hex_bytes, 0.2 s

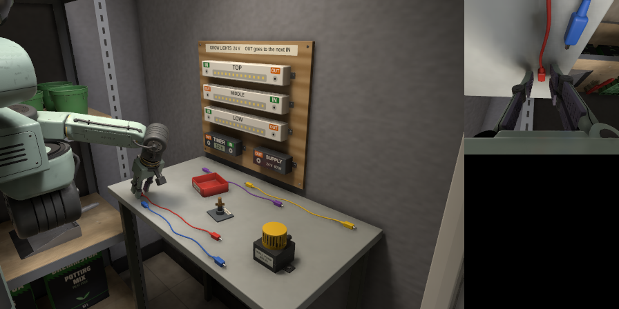R -321 495 988, -38 86 35, -68 0 -73, 28. Base. Camera 1323, -1 35 94, 100 2 0

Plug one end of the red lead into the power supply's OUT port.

800800800800800800FFF800800800
